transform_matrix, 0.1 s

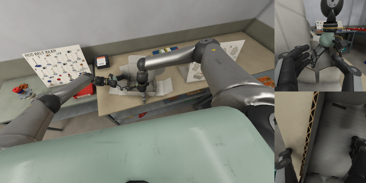R 457 -107 8, 0 0 -100, 99 12 0, 126, tips 0 -87 138, 23 87 138, 0 88 138, -23 88 137. L 518 -14 100, -20 -98 -6, -97 20 -9, 60, tips 0 40 145, 23 -38 147, 0 -38 147, -23 -35 146. Base. Head -11 62. Camera 113 -11 698, 46 -9 -88, -18 -98 0
right matrix: -0.121 0.993 -0.001 0.457 0.993 0.121 0.004 -0.107 0.004 0.000 -1.000 0.008; gripper: 0.126; thumb: 0.000 -0.087 0.138; index: 0.023 0.087 0.138; middle: 0.000 0.088 0.138; ring: -0.023 0.088 0.137
left matrix: -0.104 -0.975 -0.199 0.518 -0.036 0.204 -0.978 -0.014 0.994 -0.094 -0.057 0.100; gripper: 0.060; thumb: 0.000 0.040 0.145; index: 0.023 -0.038 0.147; middle: 0.000 -0.038 0.147; ring: -0.023 -0.035 0.146
base: 0.000 0.000 0.000
head: -0.185 1.080

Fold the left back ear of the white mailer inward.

right matrix: -0.128 0.990 -0.066 0.456 0.992 0.128 -0.007 -0.109 0.002 -0.067 -0.998 -0.003; thumb: 0.000 -0.083 0.140; index: 0.023 0.086 0.139; middle: 0.000 0.084 0.140; ring: -0.023 0.084 0.140
left matrix: -0.212 -0.956 -0.204 0.512 0.038 0.201 -0.979 -0.010 0.977 -0.215 -0.006 0.084; index: 0.023 -0.037 0.146; ring: -0.023 -0.034 0.147
